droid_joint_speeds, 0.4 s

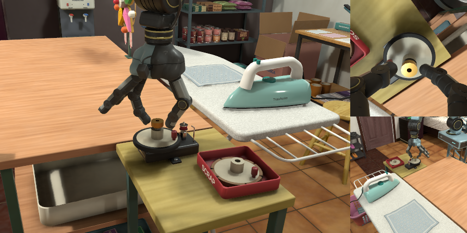R joints 13 30 35 113 -24 44 -111, 636 154 100, 1 0 -100, -84 55 0, 37, tips 0 -32 175, 30 125 157, 0 29 178, -30 124 157. Torso joints 484. Camera 497 -562 432, 22 88 -41, 97 -23 4

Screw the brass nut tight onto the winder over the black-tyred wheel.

[0.30, 0.14, 0.41, 0.00, -0.33, 0.11, -1.44, 0.79, 0.000, 0.010, 0.000, 0.000, 0.000, 0.000, 0.000, -0.011, 0.000, 0.000, 0.000, 0.000, 0.000]
